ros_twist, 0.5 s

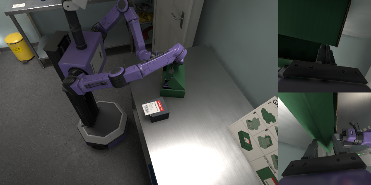R 629 26 1076, -2 51 -86, -100 0 3, 49. L 618 118 1003, 97 3 -25, -5 100 -5, 6. Base. Camera 566 -845 1891, -11 60 -80, 99 16 -2

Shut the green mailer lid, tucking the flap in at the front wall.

right_twist: {linear: {x: 0.000, y: 0.001, z: -0.001}, angular: {x: 0.00, y: 0.01, z: 0.00}}
right_gripper: {position: 0.047}
left_twist: {linear: {x: 0.000, y: 0.000, z: 0.000}, angular: {x: 0.00, y: 0.00, z: 0.00}}
left_gripper: {position: 0.000}
cmd_vel: {linear: {x: 0.000, y: 0.000}, angular: {z: 0.000}}
